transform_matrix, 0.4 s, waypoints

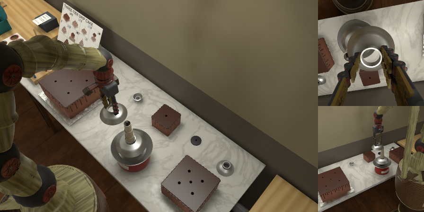R 418 195 403, 0 2 -100, 0 100 2, 43. Base. Camera 145 -493 1356, 36 48 -80, 78 -62 -2
matrix: -1.000 -0.003 0.002 0.418 -0.003 1.000 0.018 0.195 -0.002 0.018 -1.000 0.403; gripper: 0.043
base: 0.000 0.000 0.000

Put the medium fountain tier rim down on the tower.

matrix: -1.000 -0.001 0.003 0.441 -0.001 1.000 0.006 0.129 -0.003 0.006 -1.000 0.404; gripper: 0.034
